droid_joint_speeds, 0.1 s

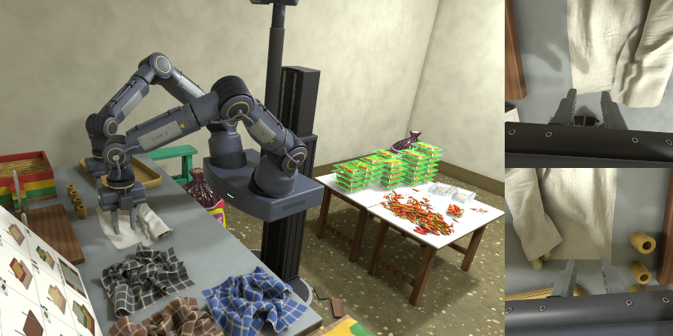R joints -12 54 9 72 -31 64 -54, 573 -72 840, 0 0 -100, 100 -4 0, 34. L joints -2 51 10 72 -31 64 -68, 592 143 837, 0 0 -100, -100 5 0, 34. Torso joints 446. Base. Camera 836 997 1390, -57 -72 -39, -80 59 7

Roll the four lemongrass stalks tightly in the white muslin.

[-0.21, -0.28, 0.02, 0.48, 0.02, -0.10, 0.32, 0.69, -0.06, -0.31, 0.02, 0.41, 0.02, -0.05, 0.14, 0.69, 0.000, 0.000, 0.000, 0.00]
